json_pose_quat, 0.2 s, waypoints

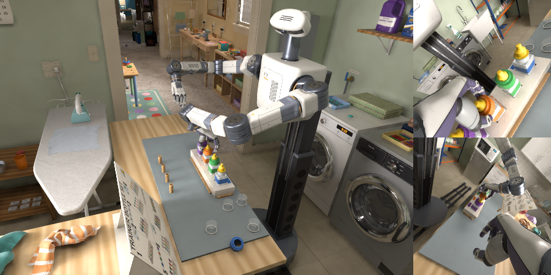R 450 -386 227, 0 0 -100, 0 100 0, 16, tips 15 25 124, 15 69 126, 6 43 74, -10 40 66, -22 39 59. L 410 -42 124, 0 -1 -100, 93 -37 0, 42, tips 15 -17 124, 24 -73 125, 6 -74 125, -10 -42 56, -22 -41 51. Base. Camera 850 1027 866, -32 -80 -50, -94 35 4
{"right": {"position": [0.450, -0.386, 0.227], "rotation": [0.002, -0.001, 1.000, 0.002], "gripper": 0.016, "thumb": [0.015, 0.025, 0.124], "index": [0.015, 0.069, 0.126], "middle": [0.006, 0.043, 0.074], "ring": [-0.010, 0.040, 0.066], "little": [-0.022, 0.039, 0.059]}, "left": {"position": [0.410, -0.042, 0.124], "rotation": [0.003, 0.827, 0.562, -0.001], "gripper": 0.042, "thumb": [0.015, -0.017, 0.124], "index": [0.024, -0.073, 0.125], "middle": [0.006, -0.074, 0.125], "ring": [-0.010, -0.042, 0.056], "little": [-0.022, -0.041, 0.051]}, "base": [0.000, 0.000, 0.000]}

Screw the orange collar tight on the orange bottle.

{"right": {"index": [0.015, 0.068, 0.126], "little": [-0.021, 0.039, 0.058]}, "left": {"position": [0.410, -0.043, 0.123], "rotation": [-0.002, 0.924, 0.382, 0.002], "gripper": 0.027, "thumb": [0.014, -0.026, 0.123], "index": [0.023, -0.069, 0.124], "middle": [0.006, -0.069, 0.124], "ring": [-0.011, -0.043, 0.056], "little": [-0.021, -0.041, 0.051]}}
